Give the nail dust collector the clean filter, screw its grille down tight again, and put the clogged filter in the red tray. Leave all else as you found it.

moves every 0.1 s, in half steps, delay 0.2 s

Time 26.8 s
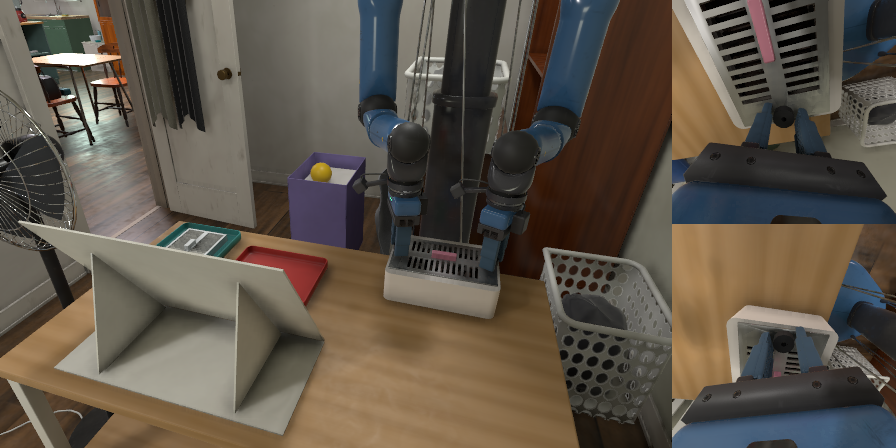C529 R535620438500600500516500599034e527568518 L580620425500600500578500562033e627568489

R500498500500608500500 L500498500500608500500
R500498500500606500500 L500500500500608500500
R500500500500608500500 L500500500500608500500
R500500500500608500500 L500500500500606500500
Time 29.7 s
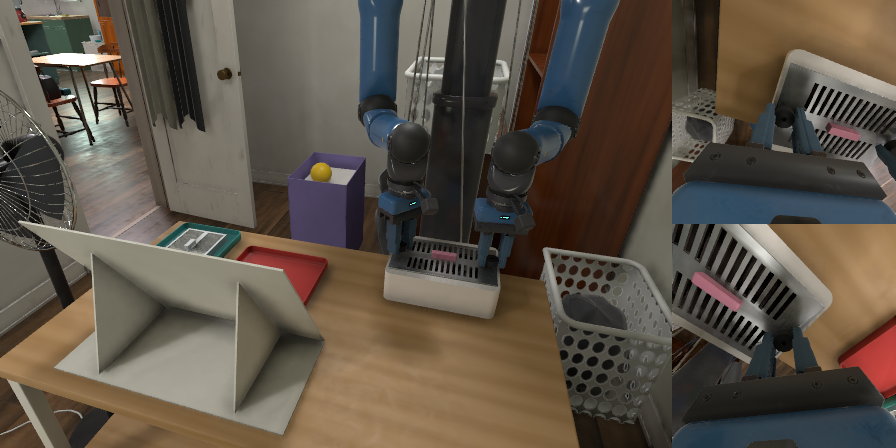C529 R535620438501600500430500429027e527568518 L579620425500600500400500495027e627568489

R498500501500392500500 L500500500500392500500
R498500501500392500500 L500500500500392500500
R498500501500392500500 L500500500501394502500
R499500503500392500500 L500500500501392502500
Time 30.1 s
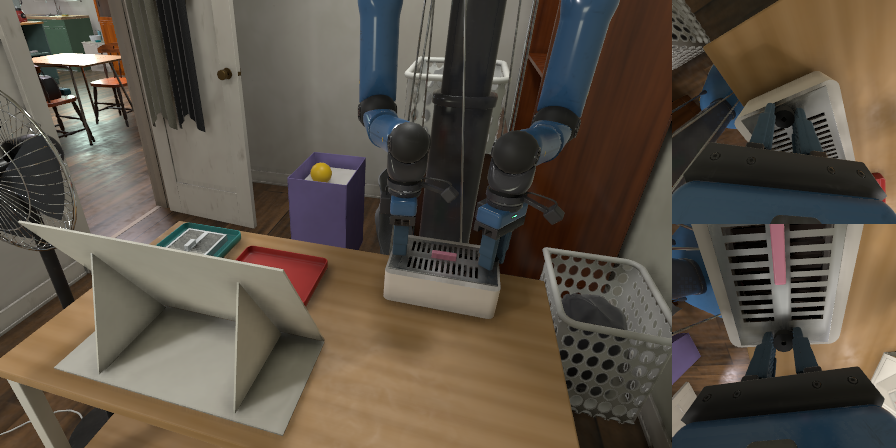C529 R535620438501600500505500400027e527568518 L579620425500600499436500423027e627568489

R499500503500392500500 L500500500500392500500
R499500503500392500500 L500500500500392500500
R499500503500394500500 L500500500500392500500
R499500503500392500500 L500500500502392499500
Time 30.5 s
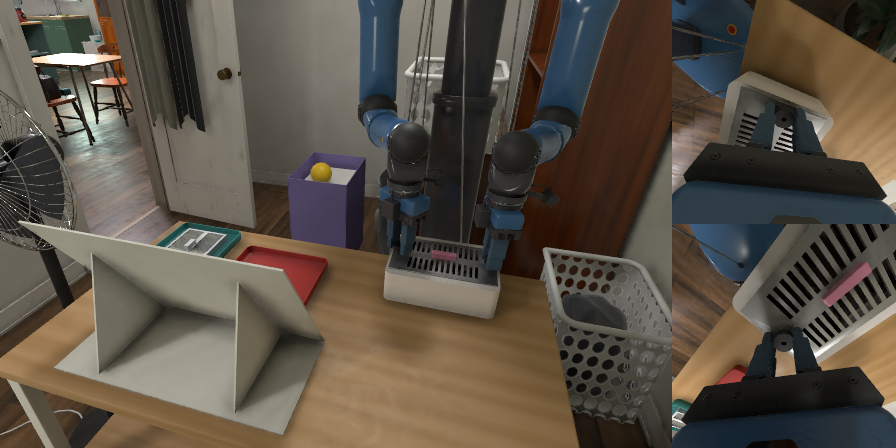C529 R535620438500600500577500436027e527568518 L579620425500600500513500401027e628568489

R499500503500392500500 L500500500501392502500
R499500503500392500500 L500500500501392502500
R499500503500392500500 L500500500500392500500
R499500503500392500500 L500500500500392500500
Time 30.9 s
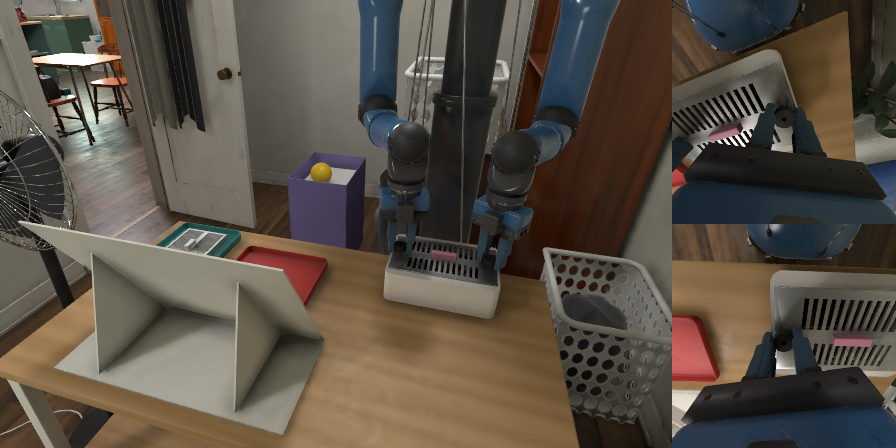C529 R535620438500600500599500513027e527568518 L579620425500600499582500443027e627568489

R498500504500394500500 L500498500501394502500
R497500502500392500500 L500498500501392502500
R497500502500392500500 L500498500500392500500
R497500502500392500500 L500500500500392500500
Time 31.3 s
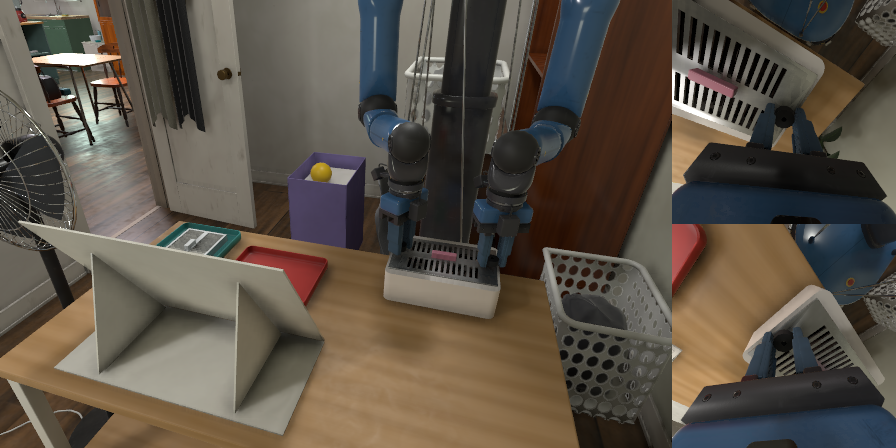C529 R535620438501600500558500582027e527568518 L579620425500600500598500521027e627568489

R497500502500392500500 L500500500500392500500
R497500502501392502500 L501500502500392500500
R497500502498392501500 L501500502500392500500
R498500501498392501500 L501500502500392500500
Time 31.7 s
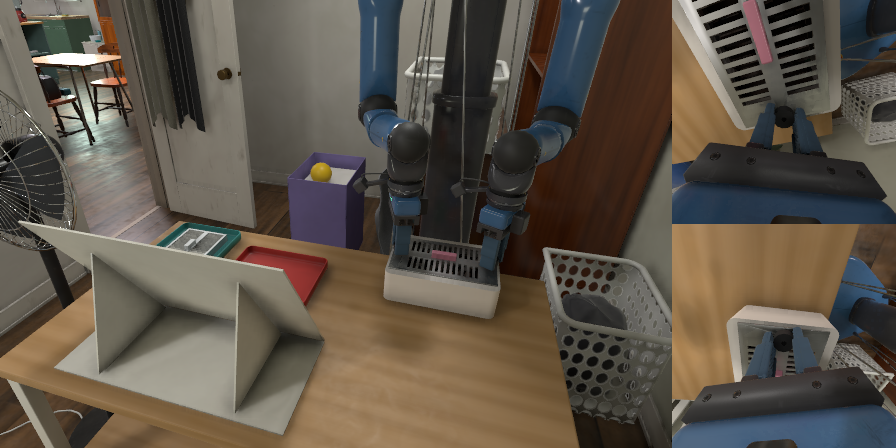C529 R536620438501600500479500598027e527568518 L579620425500600500550500586027e627568489

R498500501498396501500 L500500500500394500500
R498500501500408500500 L500500500501408502500
R498500501500424500510 L500500500500424500510
R498500501498442501507 L500500500500442500506
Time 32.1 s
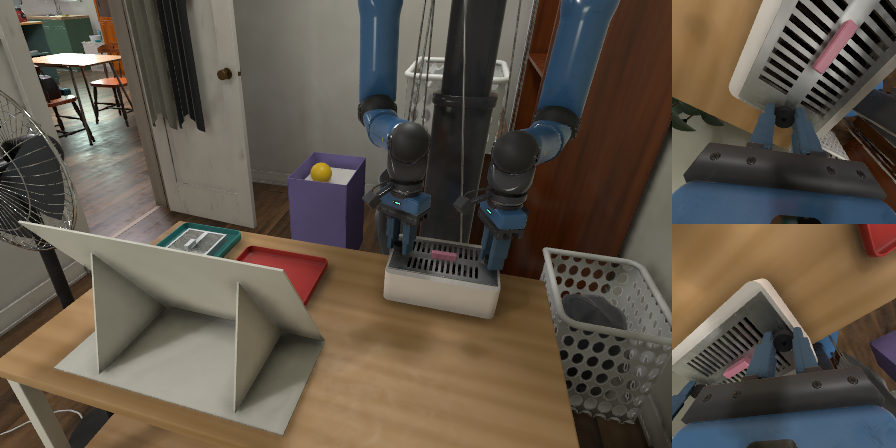C529 R535620438501600500415501553027e527568518 L579620425500600500473500596027e627568489

R498500501498458501500 L500500500500460500500
R498500501500478500500 L500500500500478500500
R500498500500502500500 L500498500500500500500
R500498500500546500500 L500498500500546500500
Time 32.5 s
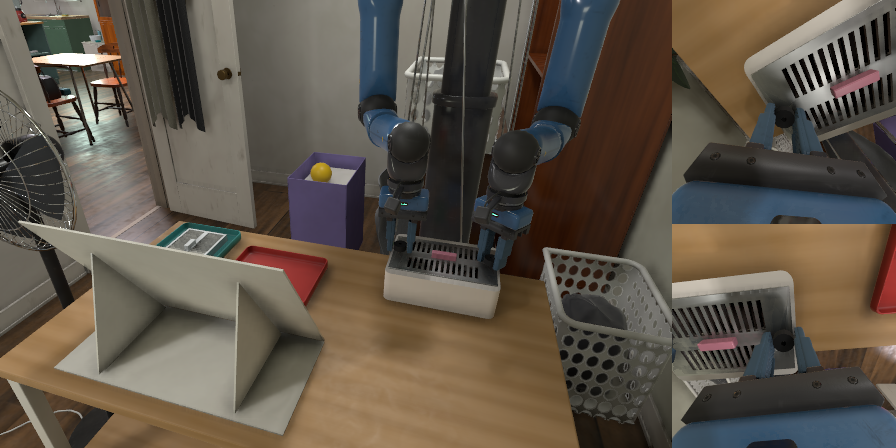C529 R535620439500600500401500517036e527568518 L579620425500600499439500580031e627568489

R500500500500586500500 L500500500500588500500
R500500500500604500500 L500500500500604500500
R500500500500608500500 L500500500500606500500
R500500500500608500500 L500500500500608500500
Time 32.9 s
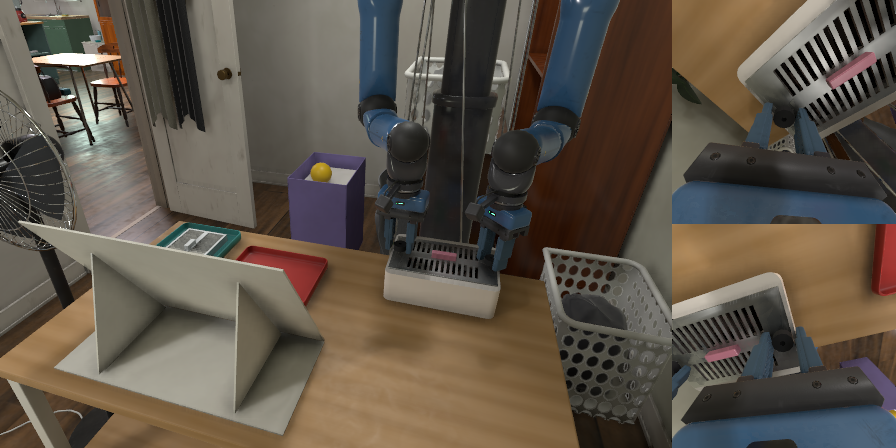C529 R535620439500600500417501556034e527568518 L579620425500600500477500597033e627568489

R500500500502608499500 L500500500500608500500
R500498500502608499500 L500498500500608500500
R500498500500608500500 L501498502500608500500
R500500500501608502500 L501500502500608500500
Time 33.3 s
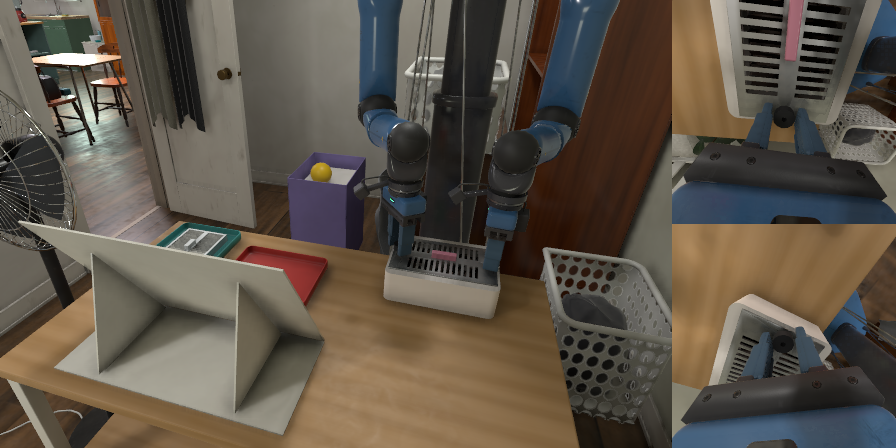C529 R535620439501600500485500599034e527568518 L580620425500600500556500583033e627568489

R500500500500606500500 L500500500500608500500
R500500500500608500500 L500500500500608500500
R501500502500608500500 L498500501500608500500
R500500500500606500500 L498500501500606500500
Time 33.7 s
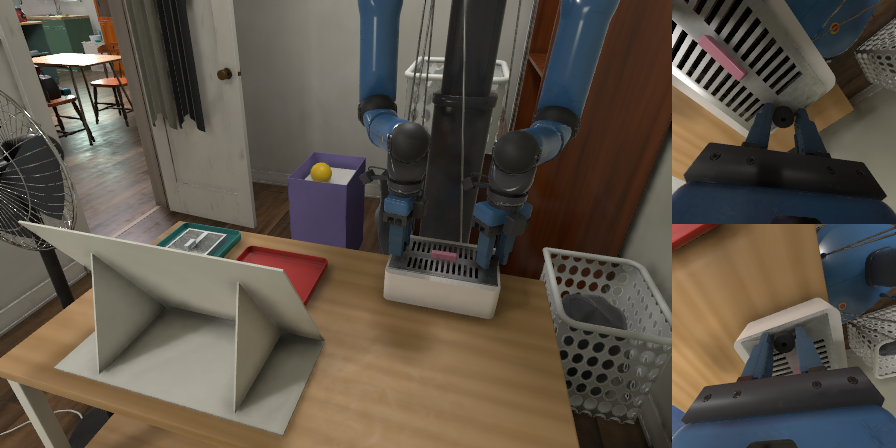C529 R535620438500600500554500584034e527568518 L580620425500600500597500525033e627568489

R500500500500608500500 L500498500500606500500
R500498500500608500500 L500498500500608500500
R500498500500608500500 L500500500498608501500
R500500500500608500500 L500500500498608501500
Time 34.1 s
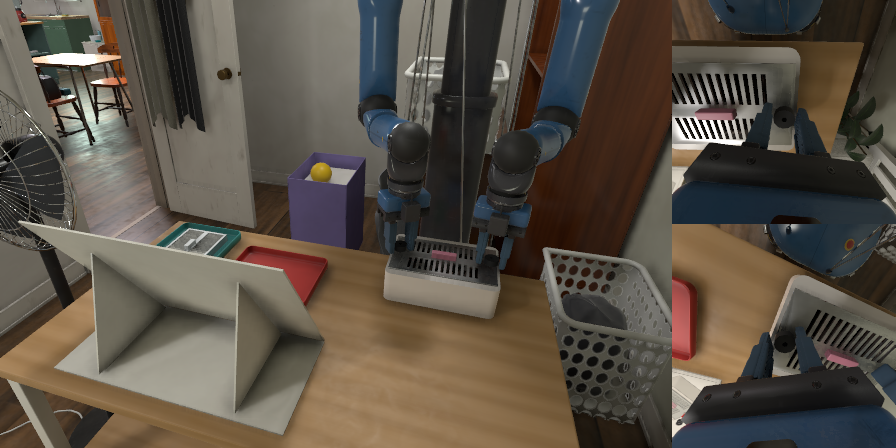C529 R535620439500600500600500507034e527568518 L579620425500600500578500438033e627568489

R500500500500608500500 L500500500499608498500
R500500500499608498500 L500500500499608498500
R500500500499608498500 L500500500500608500500
R501500502500606500500 L501500502500608500500
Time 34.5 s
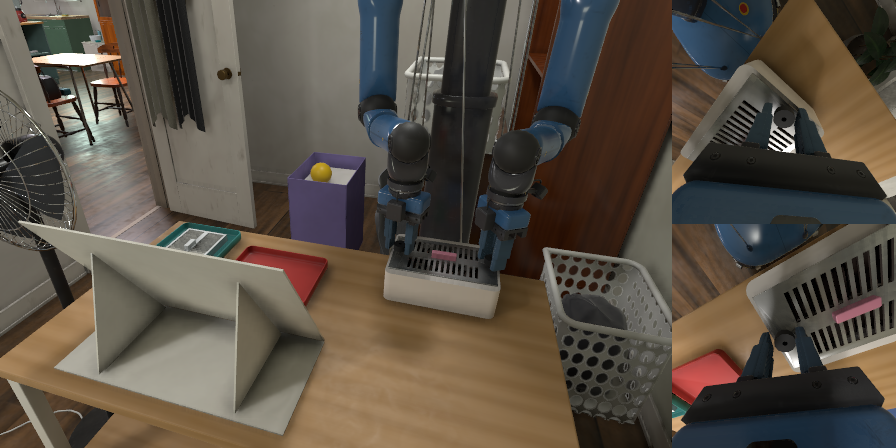C529 R535620438500600500572500431034e527568518 L579620425500600500506500400033e627568489

R500498500500608500500 L501498502500608500500
R500498500500608500500 L500498500500606500500
R500500500500608500500 L500500500498608501500
R500500500500608500500 L500500500498608501500
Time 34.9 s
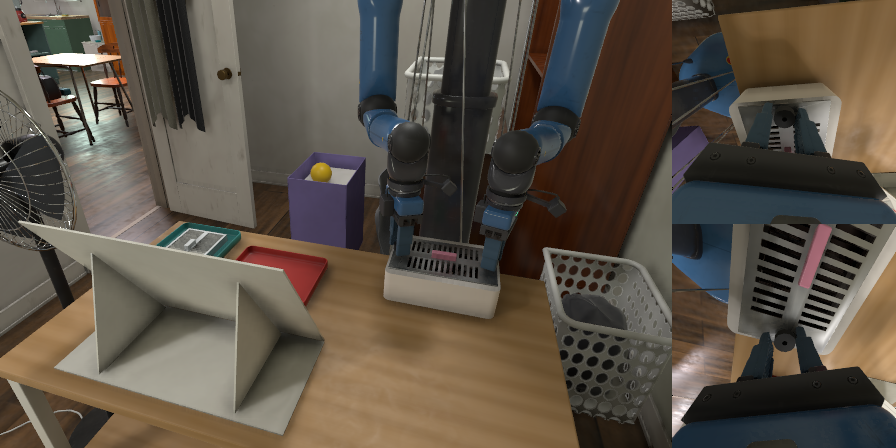C529 R535620439500600500498500400034e527568518 L579620425500600500431500428033e627568489

R500500500500606500488 L500500500500606500488
R500500500500606500500 L500500500500608500500
R500500500500600500500 L500500500500600500500
R500498500500562500500 L500500500500562500500
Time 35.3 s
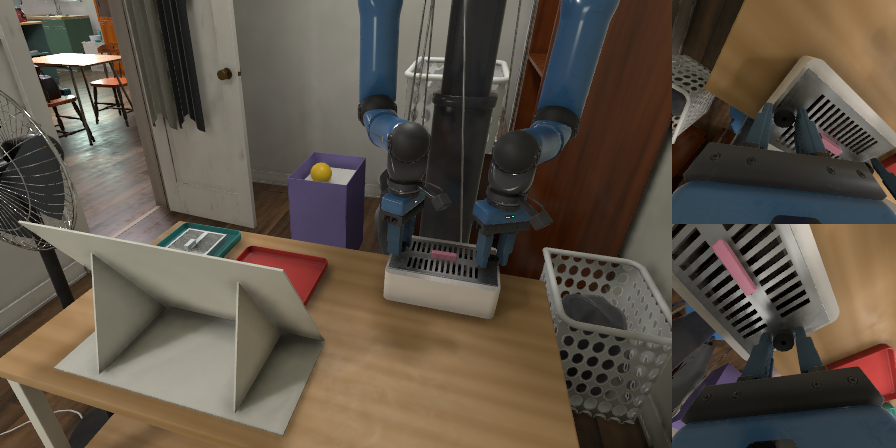C529 R535620439500600500425500434034e527568518 L579620425500600500400500502031e627568489

R500498500500522500500
hold
R500498500500500500494
hold
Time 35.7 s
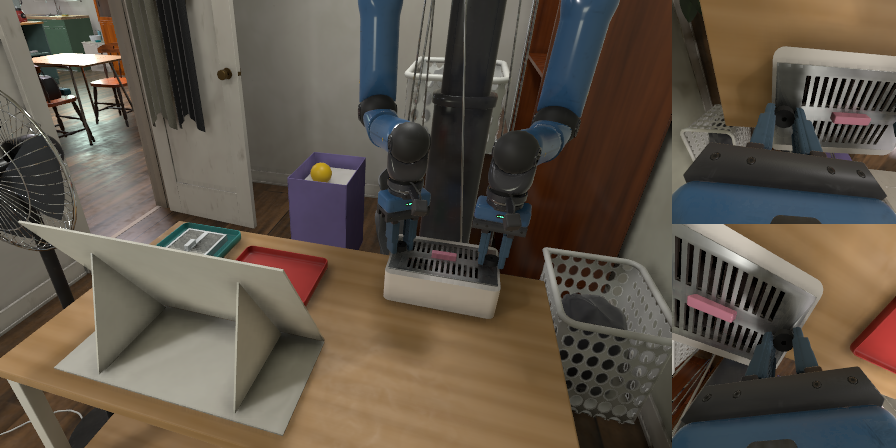C529 R535620439500600500406500467027e527568518 L579620425500600500408500539027e627568489

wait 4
R500496500
hold
hold
R500496500500454500500 L500498500500454500500
R500496500500408500500 L500498500500408500500
R500496500500394500500 L500498500500394500500
R500496500499392498500 L500498500500394500500
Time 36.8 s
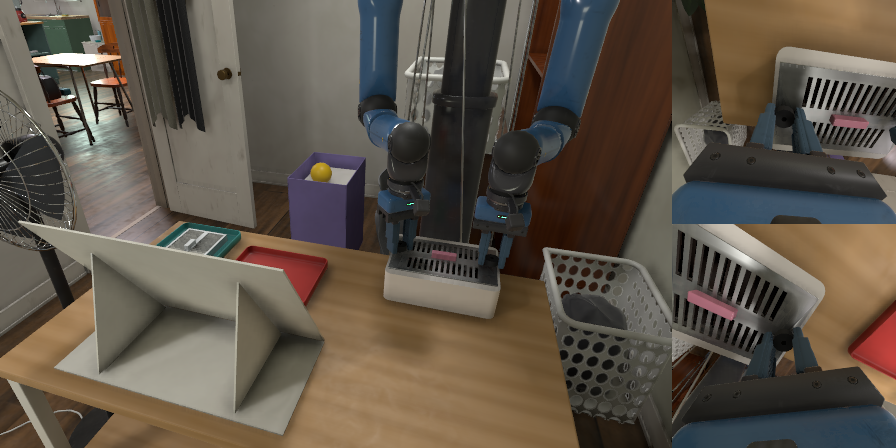C529 R535620439500600500417500445027e527568518 L579620425500600500401500515026e627568489

R502496499499392498500 L500498500500392500500
R500496500500392500500 L500498500500392500500
R501496502500392500500 L500498500502394499500
R501496502500392500500 L500498500502392499500
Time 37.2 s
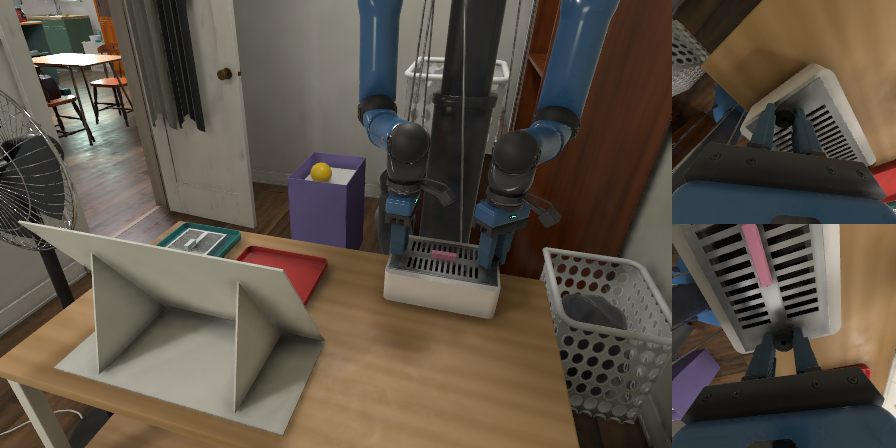C529 R535620438500600500484500401027e527568518 L579620425499600500422499438026e628568489

R501496502500392500500 L500498500500392500500
R501496502500392500500 L501498502500392500500
R501496502500392500500 L501498502500392500500
R501496502500392500500 L501498502500392500500
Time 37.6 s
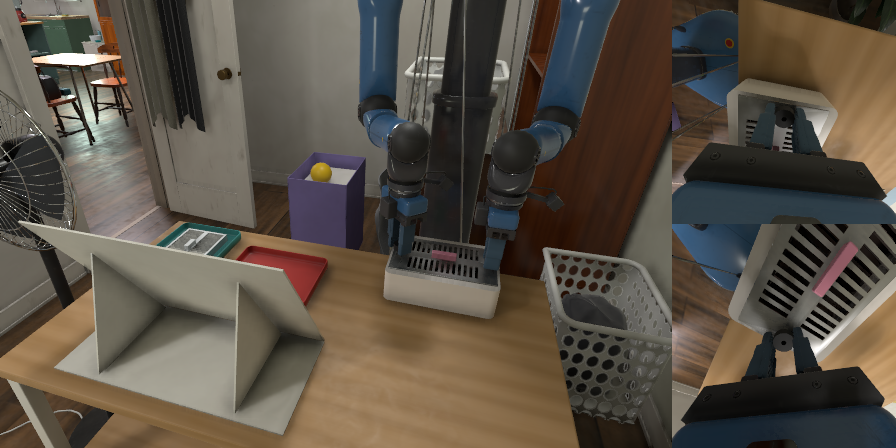C529 R535620438500600500562500422027e527568518 L579620425500600500492500400026e627568489

R501496502500392500500 L501498502501392502500
R499496503500392500500 L501498502501392502500
R499496503500392500500 L501498502500392500500
R498496501500392500500 L501498502500392500500
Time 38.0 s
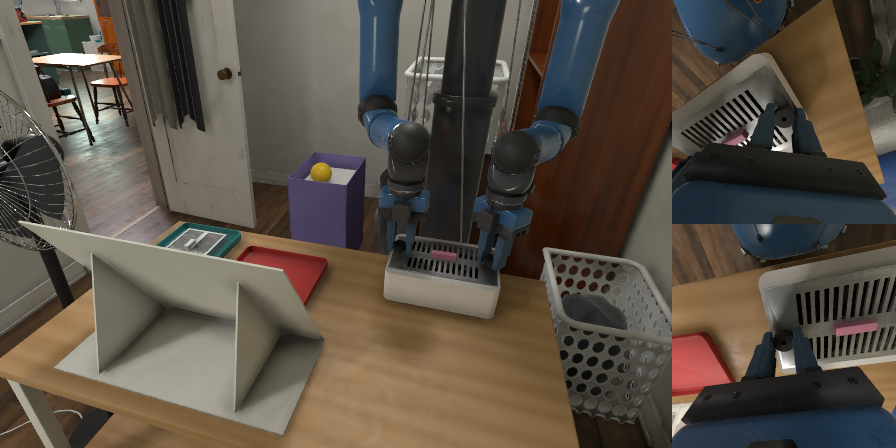C529 R535620438500600500600500493027e527568518 L579620425500600500568500427026e628568489

R498496501500394500500 L501498502501392502500
R498498501500394500500 L501498502501392502500
R498500501500392500500 L501500502502394499500
R498500501500392500500 L500500500502392499500
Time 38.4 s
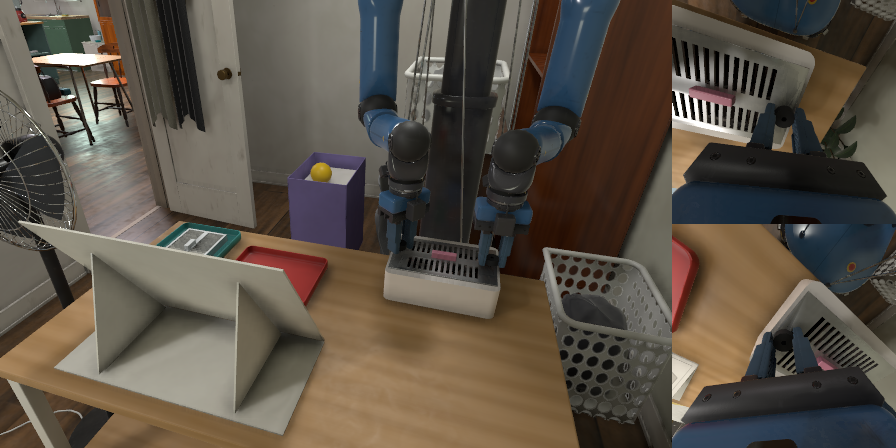C529 R535619438500600500573500568027e527568518 L579620425499600499600501501026e628568489

R497500502500392500500 L500500500500392500500
R497500502498392501500 L498498501500392500500
R498500501498392501500 L498498501500392500500
R497500499498400501500 L500498500500400500500
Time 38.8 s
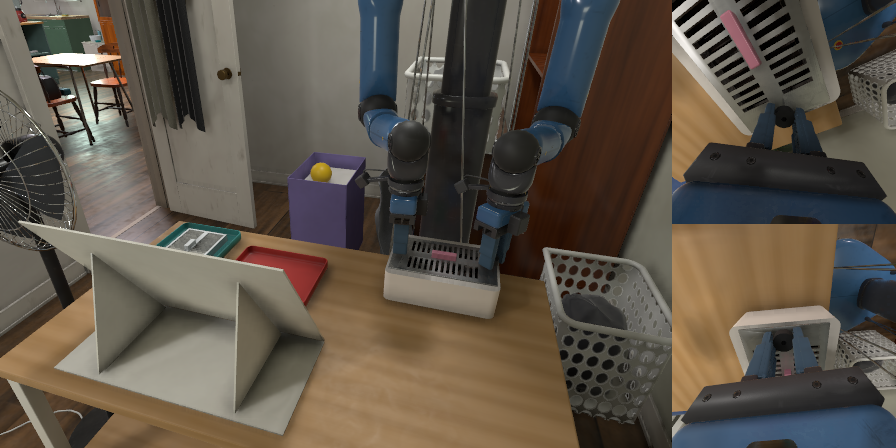C529 R536619438501600500509500600027e527568518 L580620425500600500574500567026e627568489

R497496499500438500500 L500496500500438500500
R497494499 L500494500
hold
hold
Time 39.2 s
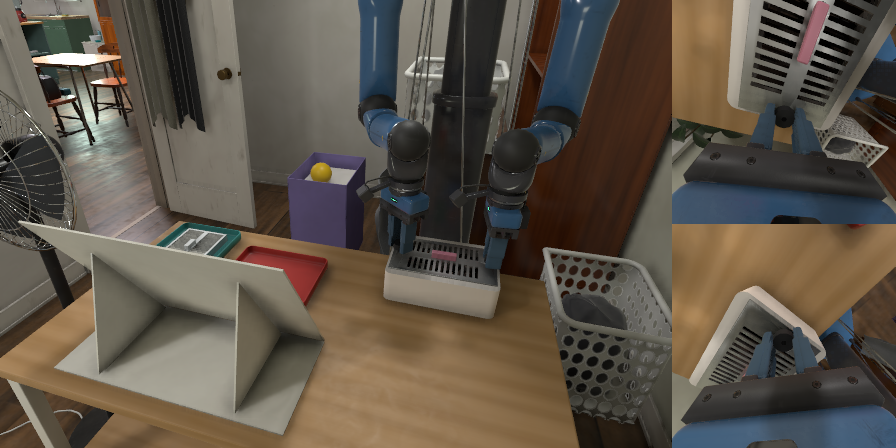C529 R536619439501600500444501583027e527568518 L580619425500600500515500599026e627568489

hold
R497494499499500503490 L498496501500500500490
R497488499499502503500 L498492501
R494480499500508500500 L499486498
R492476498500514500500 L500480496500504500500
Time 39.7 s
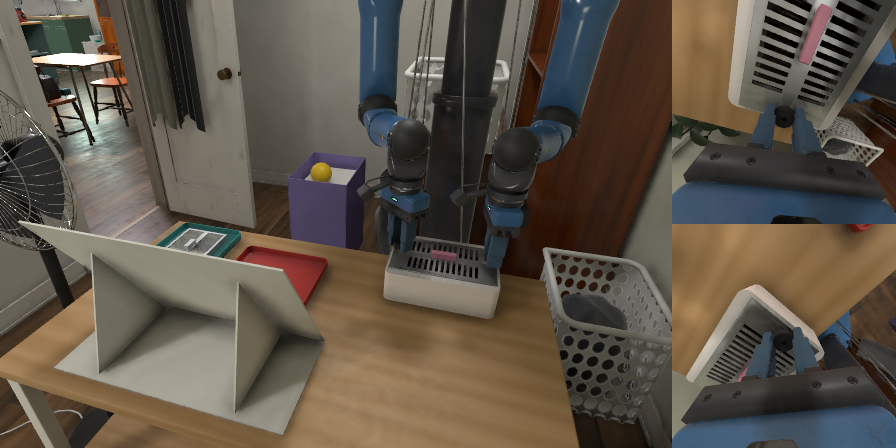C529 R535618439500600500443500582027e527568518 L579618425500600500515500599026e627568489

R482480495500536500500 L496476486500516500500
R472490489500558500500 L492478472500530500500
R461506487500578500500 L486488456500548500500
R453518485500590500500 L482498443500564500500
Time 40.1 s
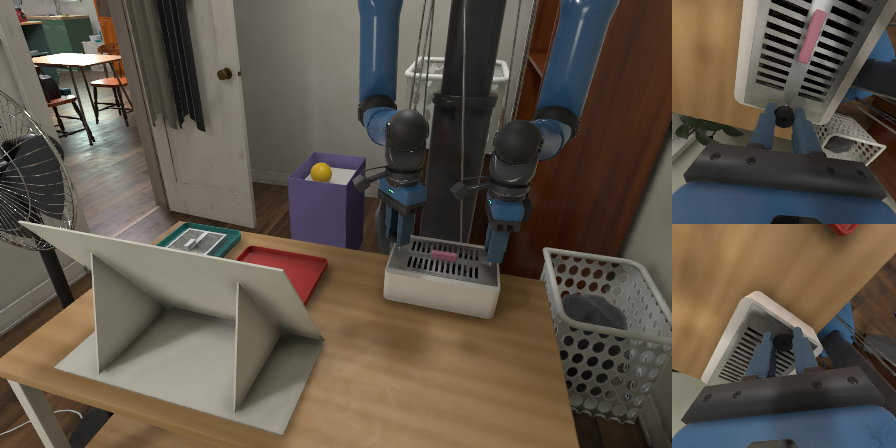C529 R532614438500600500462501592027e527568516 L579614423500600500523501597026e625568486

R451522484500594500500 L480504435500572500500
R453524482501596502500 L478508433500576500500
R458526479501598502500 L478518436498578501500
R464528473500598500500 L481528441498580501500
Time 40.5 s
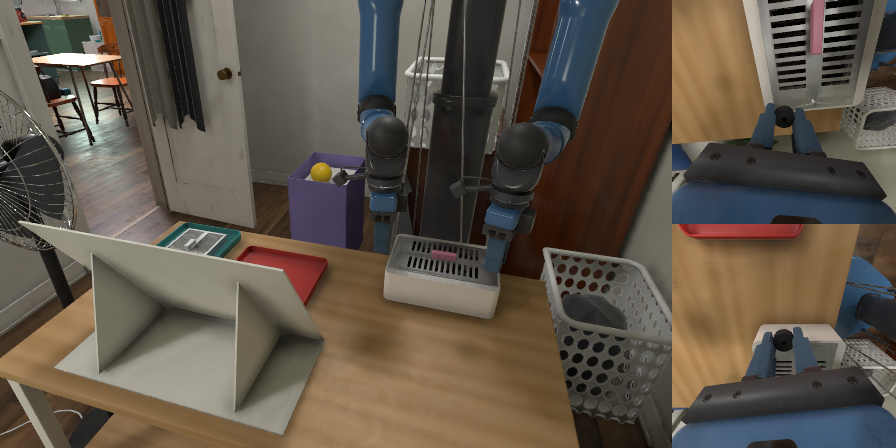C529 R522618434501600500529500596027e526567513 L575614410500600500567500575026e618565474

R469530470500596500500 L484538449498580501500
R473532465498596501500 L486548456498578501500
R473534465498596501500 L488556463497574499500
R474534467500594500500 L490558466497568499500
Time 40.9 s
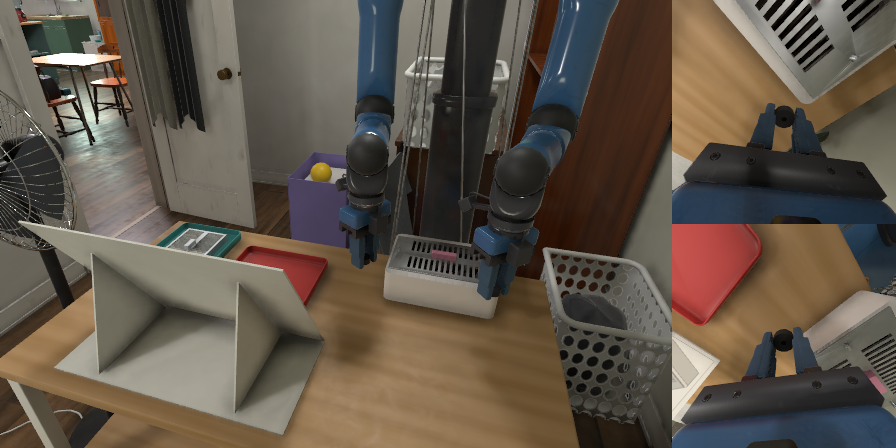C529 R514625428501600500586499550027e524566506 L571621397499600500597500523026e613562464

R479534471500582500500 L492554477500552500500
R482536476500566500500 L495546484500536500500
R489536486500542500500 L497534492498520501500
R494532494498520501500 L499524498498508501500
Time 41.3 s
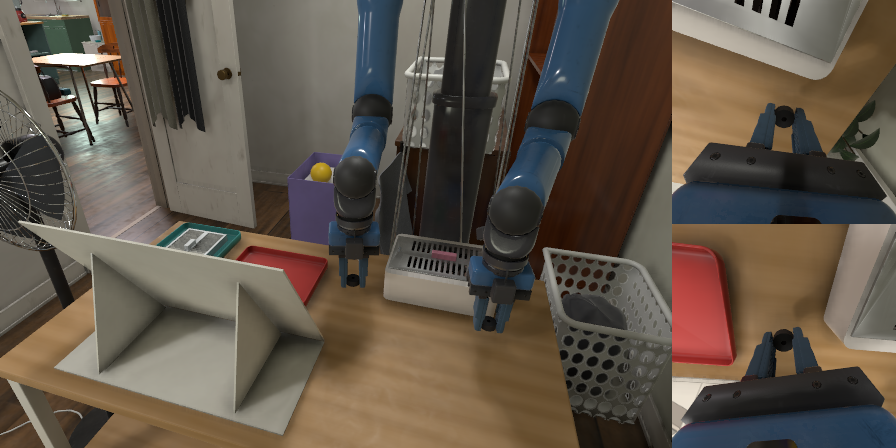C529 R509633421500600500599500486027e522564498 L569634391500600500597500477026e609558457

R499520498498508501500 L500514500
R500510500500502500516 L500506500500500500517
R501504502
R500502500 L500502500
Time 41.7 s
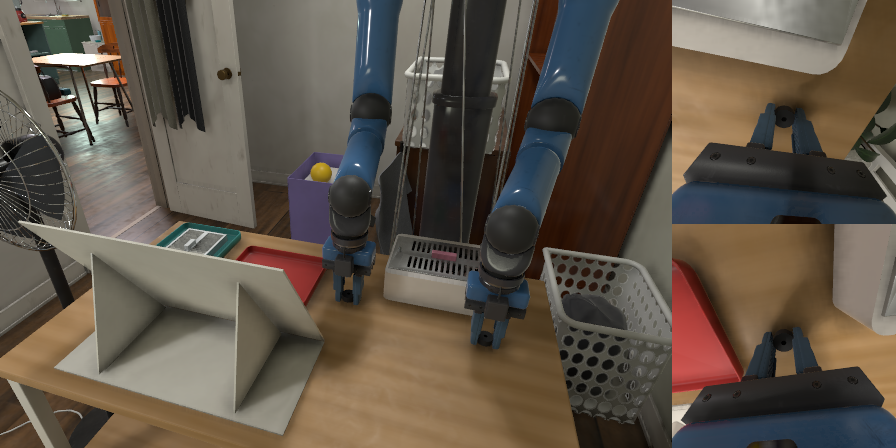C529 R508639419500600500596500471027e522563496 L569639390500600500596500471026e608557456

hold
hold
hold
hold
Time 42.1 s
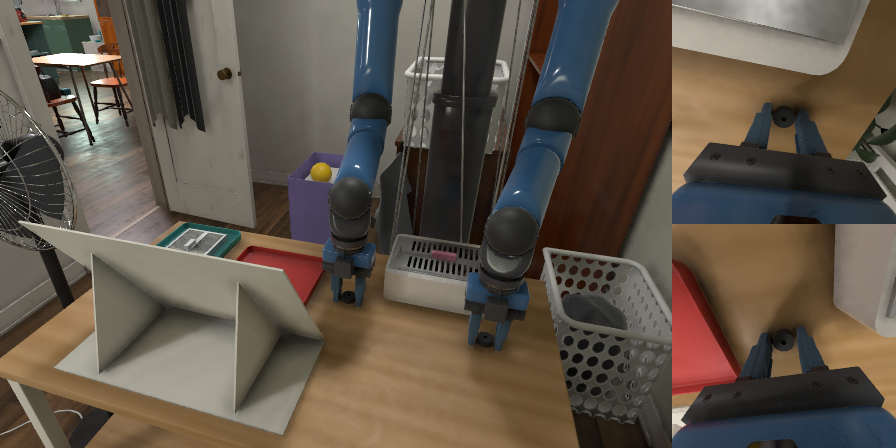C529 R508639419500600500596500471043e522563496 L569639390500600500596500471043e608557456

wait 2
R501494502 L501488502
R501486502 L499476503498500501527
R499476503498500501500 L495460510494500502500
R497468507496500500513 L488446522489500502500
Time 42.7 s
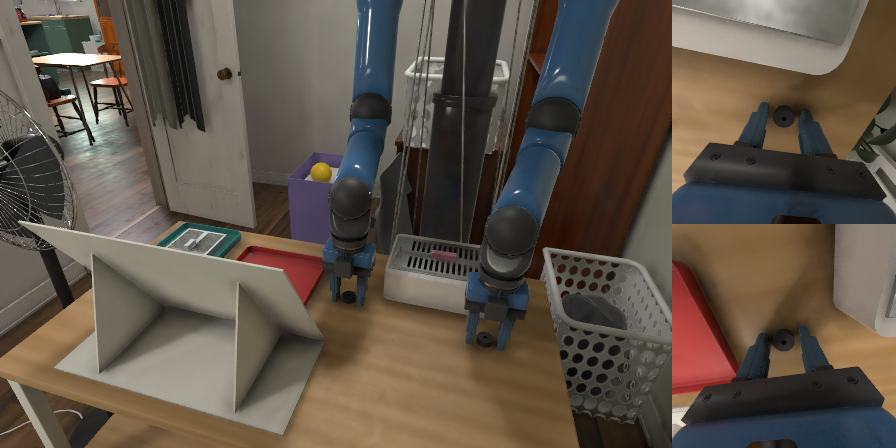C529 R508638419500600500596500471043e522564496 L569637390500600500596500471043e609558457

R497462514492500503500 L479438537482500505500
R493460523486500504500 L470436553475500509500
R490460533480500506500 L466440565469500511500
R488464541477500508500 L468446568466500510500
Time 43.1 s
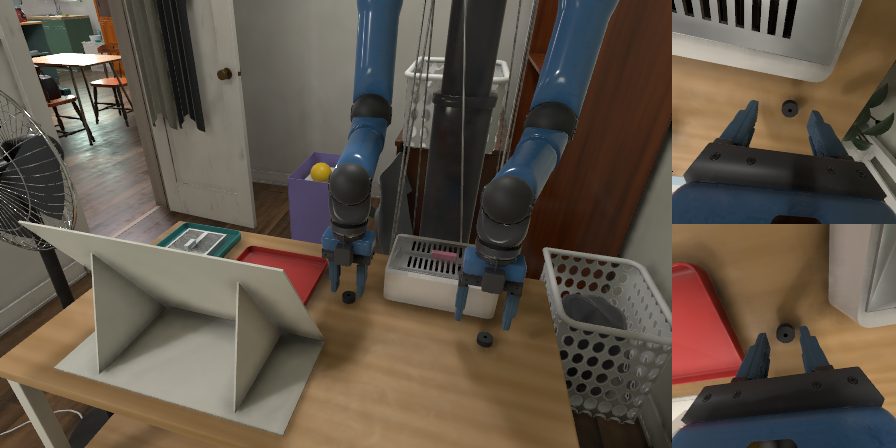C529 R507631421499600495596500471044e523566504 L565626396497599489596500471070e614564471

R488466544472500508500 L472454575466500510500
R486468545470500509500 L481466581466500510500
R484468546470500509500 L487480584467500512500
R484468546470500509500 L494492580469500511500
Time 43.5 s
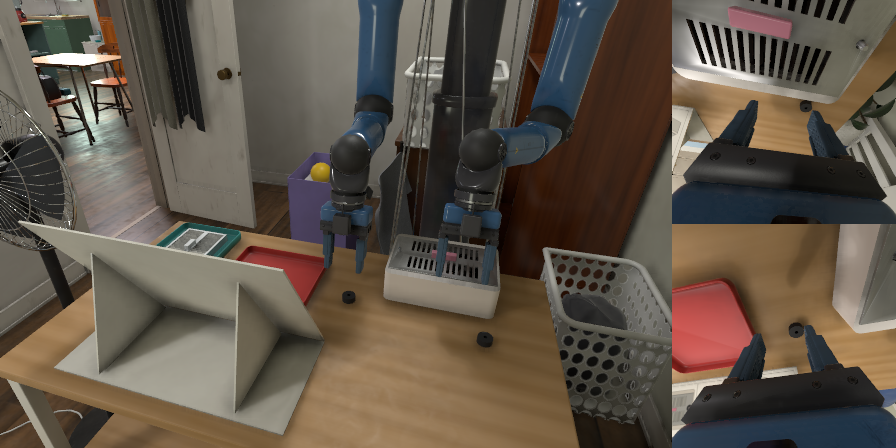C529 R505623430494597476596499471056e527568525 L558614412489593464596500471070e625568489

R486468545472500508500 L498506563477500508500
R488468544473500510500 L498518544484500505500
R489472538477500508500 L498528523490500504500
R489478531480500506500 L500530507
